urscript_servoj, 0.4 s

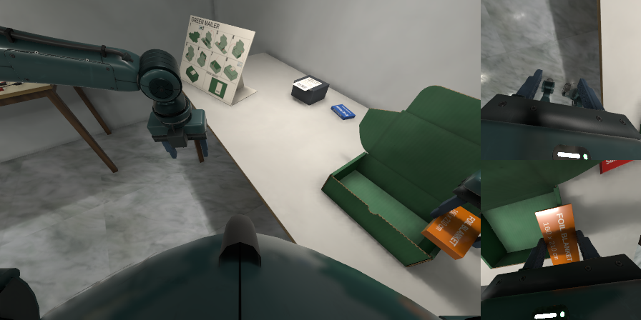R joints 75 112 -76 137 -89 85 -97, 242 -421 121, 3 -5 -100, -84 -54 0, 57. L joints 114 36 -115 114 96 -72 79, 430 129 132, 14 1 -99, 7 -100 0, 70. Torso joints 324. Base. Head 0 49. Camera 107 0 469, 66 0 -75, 0 -100 0
servoj([1.3062, 1.9503, -1.3252, 2.3915, -1.5597, 1.4913, -1.6862]) # right
rq_move(123) # right
servoj([1.9942, 0.6251, -2.0040, 1.9907, 1.6745, -1.2484, 1.3712]) # left
rq_move(94) # left
set_torso([0.324])
set_base([0.000, 0.000, 0.0000])
set_head([-0.0016, 0.8507])

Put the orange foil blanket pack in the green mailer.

servoj([1.3147, 1.6599, -1.2965, 2.2771, -1.5980, 1.5662, -1.5211]) # right
rq_move(137) # right
servoj([1.9935, 0.6259, -2.0048, 1.9932, 1.6725, -1.2469, 1.3733]) # left
set_torso([0.325])
set_base([0.000, 0.000, 0.0001])
